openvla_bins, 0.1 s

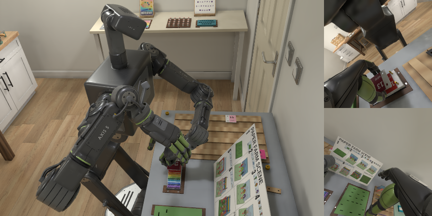R 20 128 875, 7 78 63, 95 13 -27, 96, tips 15 -12 123, 21 106 124, 4 106 125, -13 107 122, -28 104 102. L 53 242 1280, 7 77 63, 99 2 -13, 55, tips 15 -12 124, 24 -82 125, 6 -82 126, -10 -41 60, -21 -40 54. Base. Camera 1069, -7 -78 -63

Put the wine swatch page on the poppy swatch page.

128 128 128 128 128 128 255 128 128 128 128 128 128 128 128 128 128 128 128 128 128 128 128 127 130 127 128 128 107 128 128 128 128 128 128 128 128 128 128 128 128 128 128 128 128 128 128
